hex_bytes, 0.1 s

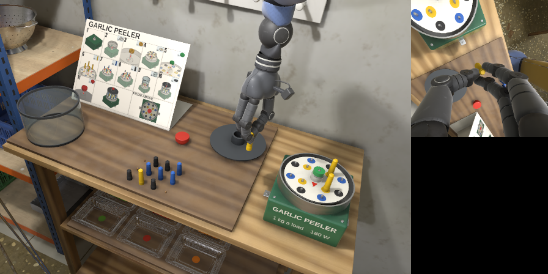R 157 546 706, -8 98 -17, -77 -17 -61, 0, tips 0 -10 174, 15 14 177, -15 -2 172. Camera 752, 4 63 78, 100 -7 0

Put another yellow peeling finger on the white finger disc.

8E173E7A880C8057C3FFF800800800800800800800800800
